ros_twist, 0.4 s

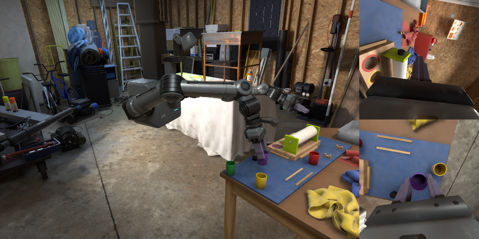R 680 -165 127, 33 0 -94, 0 -100 0, 41. L 782 348 179, 88 -40 -26, 25 -9 97, 0. Base. Camera 868 -1062 613, -52 78 -35, 84 54 -4

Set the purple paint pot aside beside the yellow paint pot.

right_twist: {linear: {x: 0.128, y: -0.022, z: -0.121}, angular: {x: 0.00, y: 0.00, z: 0.00}}
right_gripper: {position: 0.031}
left_twist: {linear: {x: 0.000, y: 0.000, z: 0.000}, angular: {x: 0.00, y: 0.00, z: 0.00}}
left_gripper: {position: 0.000}
cmd_vel: {linear: {x: 0.000, y: 0.000}, angular: {z: 0.000}}
